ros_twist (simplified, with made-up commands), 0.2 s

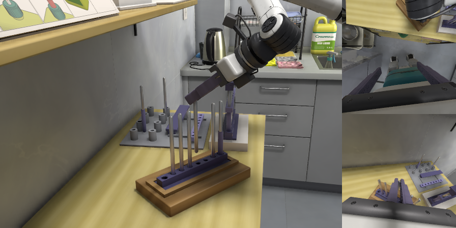R 527 -151 234, 63 -47 -62, -60 -80 0, 9. L 210 35 327, 0 0 -100, 0 -100 0, 128. Camera 600 649 493, -2 -94 -35, -100 4 -4

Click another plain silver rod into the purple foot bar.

right_twist: {linear: {x: -0.017, y: 0.013, z: -0.073}, angular: {x: 0.00, y: 0.00, z: 0.00}}
right_gripper: {position: 0.000}
left_twist: {linear: {x: 0.000, y: 0.000, z: 0.000}, angular: {x: 0.00, y: 0.00, z: 0.00}}
left_gripper: {position: 0.128}
